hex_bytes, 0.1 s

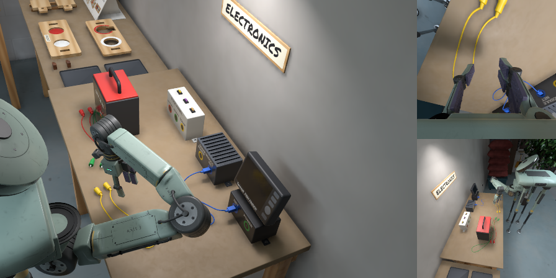R -169 1037 925, 19 98 3, 39 -11 92, 50. Base. Camera 1146, 7 66 75, 100 -10 0

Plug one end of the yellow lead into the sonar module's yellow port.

8668218137BA843554953800800800
